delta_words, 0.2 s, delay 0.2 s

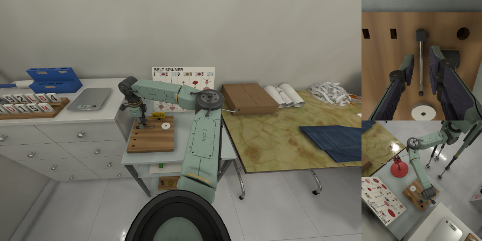R -229 522 488, 0 100 0, -5 0 100, 22. Base. Head -3 45. Camera 586, 0 71 70, 100 0 0

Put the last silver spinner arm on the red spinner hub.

R down 19 B500500500 E501500
